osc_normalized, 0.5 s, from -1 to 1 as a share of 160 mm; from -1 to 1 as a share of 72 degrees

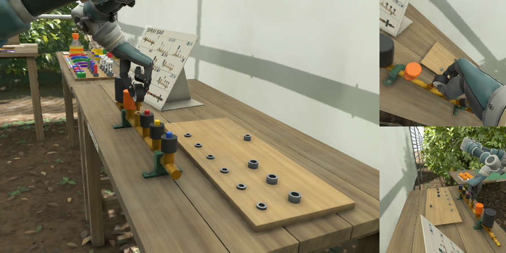R 460 19 144, 2 -1 -100, 99 -12 2, 5, tips 14 33 123, 15 61 125, 7 46 63, -10 43 55, -22 42 51. Base. Camera 143 -802 369, 48 81 -34, 87 -49 4

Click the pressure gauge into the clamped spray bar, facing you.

[-0.005, 0.001, -0.062, 0.000, 0.001, -0.003, 1.00, 0.015, -0.001, -0.002, 0.000, 0.000, 0.000, 0.000, 0.000, 0.000, 0.000, 0.000, 0.000, 0.000, 0.000, 0.000, 0.000, 0.000, 0.000]
